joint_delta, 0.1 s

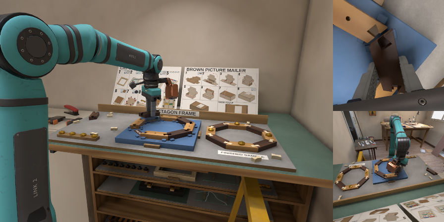R joints -1 1 99 3 78 34, 676 18 74, 3 5 -100, 55 83 5, 35. Base. Camera -138 -461 338, 87 42 -26, 44 -90 1

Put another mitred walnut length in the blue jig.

R501500505500495499465 B500500500
